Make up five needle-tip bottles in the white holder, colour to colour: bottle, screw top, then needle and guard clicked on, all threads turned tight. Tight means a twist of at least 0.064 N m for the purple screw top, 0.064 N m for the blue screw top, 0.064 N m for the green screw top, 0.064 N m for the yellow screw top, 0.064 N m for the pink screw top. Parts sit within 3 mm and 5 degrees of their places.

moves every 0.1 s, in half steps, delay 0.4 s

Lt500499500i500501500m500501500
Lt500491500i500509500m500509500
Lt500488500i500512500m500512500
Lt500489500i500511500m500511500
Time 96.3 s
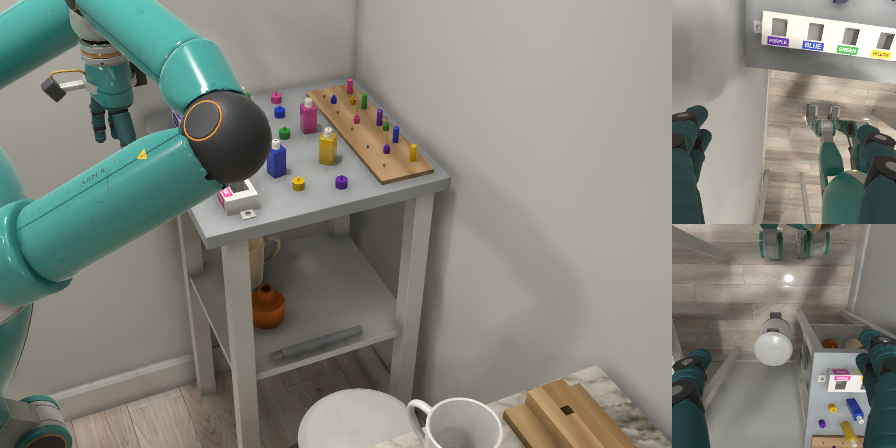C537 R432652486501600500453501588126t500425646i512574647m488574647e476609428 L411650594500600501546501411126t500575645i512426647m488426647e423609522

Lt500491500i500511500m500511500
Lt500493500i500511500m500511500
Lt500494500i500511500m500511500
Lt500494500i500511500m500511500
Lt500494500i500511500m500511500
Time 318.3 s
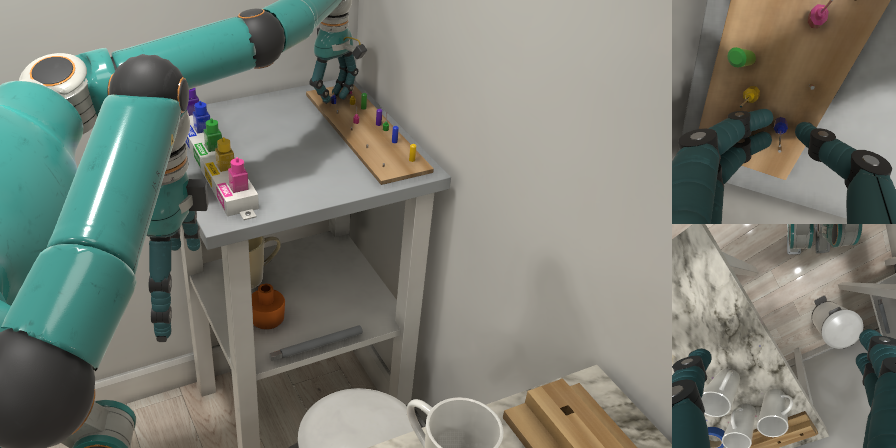C537 R459652423500600500500500600126t500425646i512574647m488574647e447619353 L505704631500600500428500431020t500519645i512482646m488482647e473644564

hold
Lt500496500i500504500m500505500
hold
Lt500496500i500504500m500505500
Lt500496500i500504500m500505500
Lt500496500i500504500m500505500
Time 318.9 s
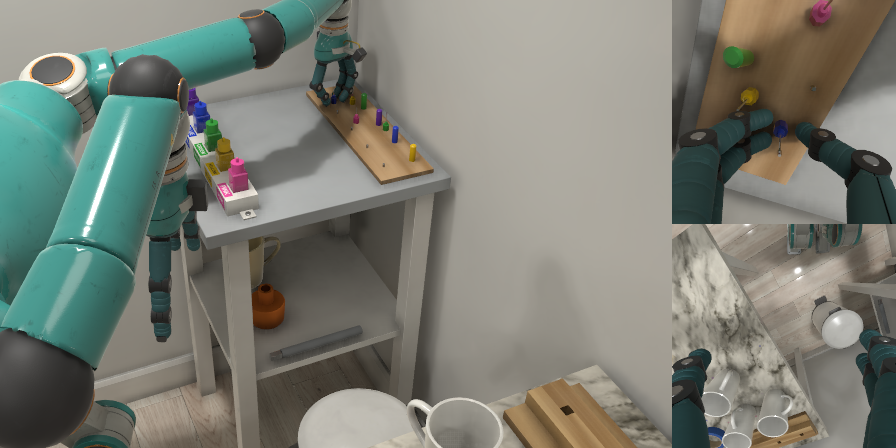C537 R459652423500600500500500600126t500425646i512574647m488574647e447619353 L505705631500600500428500431020t500519645i512482646m488482647e473644564

Lt500496500i500504500m500505500
Lt500496500i500504500m500505500
Lt500501500i500504500m500501500
L500500498t500501500i500504500
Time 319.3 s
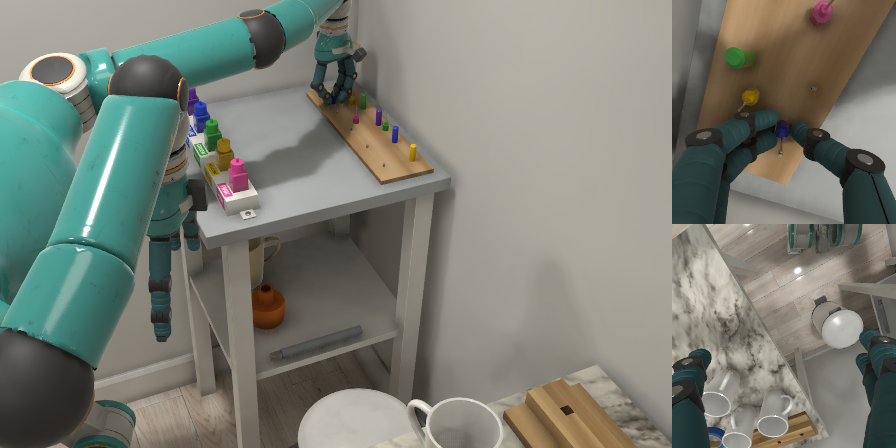C537 R459652423500600500500500600126t500425646i512574647m488574647e447619353 L505705631500600500428500431009t500514645i512487646m488488647e473644564

Li500505500
L500500500t500498499i500500499m500502499
Lt500494498i500502498m500505498
Lt500495498
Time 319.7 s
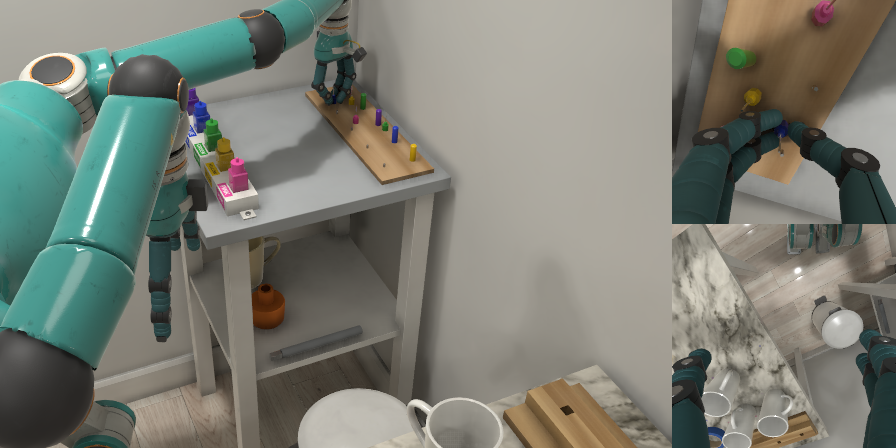C537 R459652423500600500500500600126t500425646i512574647m488574647e447619353 L505705631500600500428500431005t500512646i512491647m488490647e473644564

Lt500496499i500502499m500503499
Lm500503499
hold
hold
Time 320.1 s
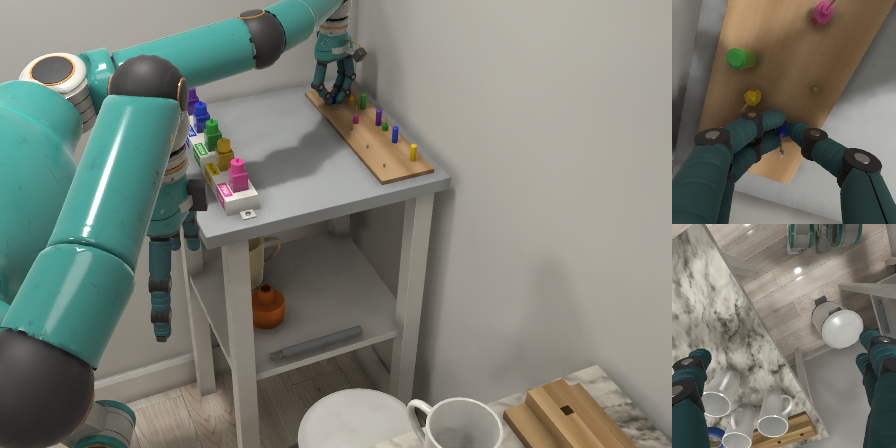C537 R459652423500600500500500600126t500425646i512574647m488574647e447619353 L505705631500600500428500431003t500512645i512492646m488491647e473644564

hold
Lm500504499
hold
Lt500496498i500503499
L500498500
L500492500
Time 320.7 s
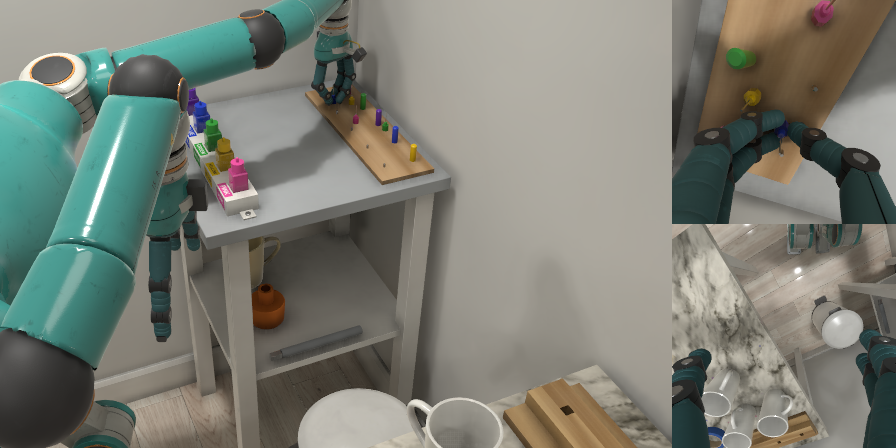C537 R459652423500600500500500600126t500425646i512574647m488574647e447619353 L505705631500600500428500431003t500512645i512492646m488491647e473644564

L500482500
L489474493
L464470479500504500500
L441470464500508500500m500505498e521458437
